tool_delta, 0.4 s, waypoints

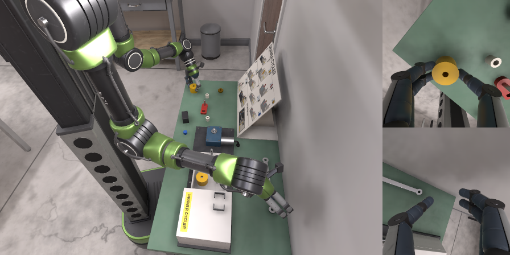R 211 705 275, 59 78 -22, 28 -45 -85, 48, tips 0 -33 145, 12 32 147, -12 32 147. L -55 874 1044, 0 100 0, 58 0 -81, 39, tips 0 28 145, 12 -28 147, -12 -27 147. Base. Camera 901, -6 76 64, 100 8 0

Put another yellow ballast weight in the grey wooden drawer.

R500500500500500500501t500500500i500500500m500500500 L497507382500500501485t500476491i500521494m500520494 B500500500
